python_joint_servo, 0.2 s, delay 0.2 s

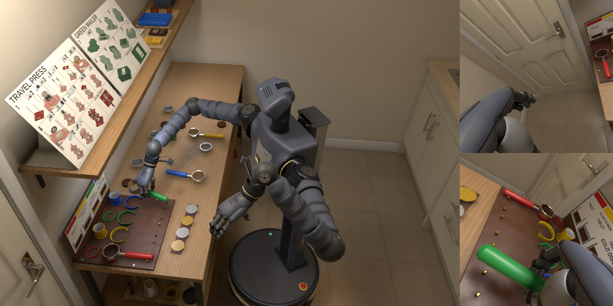R joints 74 57 -88 92 84 -42 -5, 586 -254 99, -1 0 -100, 78 63 -1, 21, tips 15 27 124, 24 62 126, 6 63 125, -10 43 56, -22 42 51. L joints 112 73 -60 112 92 -106 39, 421 350 485, 0 0 -100, -100 0 0, 96, tips 15 12 123, 21 -106 124, 4 -106 125, -13 -107 122, -28 -104 102. Torso joints 692. Base. Camera 709 1037 1440, -29 -69 -66, -92 40 -1
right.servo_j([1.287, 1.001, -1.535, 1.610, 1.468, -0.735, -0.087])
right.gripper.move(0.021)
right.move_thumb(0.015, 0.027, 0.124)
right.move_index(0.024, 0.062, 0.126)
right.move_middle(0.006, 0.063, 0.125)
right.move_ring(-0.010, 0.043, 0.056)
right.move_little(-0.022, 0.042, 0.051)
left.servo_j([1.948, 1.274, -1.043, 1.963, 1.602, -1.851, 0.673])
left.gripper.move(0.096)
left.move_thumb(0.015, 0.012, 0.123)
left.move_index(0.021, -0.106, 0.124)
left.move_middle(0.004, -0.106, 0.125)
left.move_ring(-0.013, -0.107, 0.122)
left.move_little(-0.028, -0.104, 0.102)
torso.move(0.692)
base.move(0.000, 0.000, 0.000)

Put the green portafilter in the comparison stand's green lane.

right.servo_j([1.239, 0.670, -1.450, 1.219, 1.723, -0.838, -0.621])
right.gripper.move(0.006)
right.move_thumb(0.017, 0.049, 0.118)
right.move_index(0.022, 0.049, 0.122)
right.move_middle(0.005, 0.053, 0.121)
right.move_ring(-0.011, 0.044, 0.055)
right.move_little(-0.021, 0.042, 0.051)
left.servo_j([1.950, 1.274, -1.042, 1.965, 1.604, -1.852, 0.675])
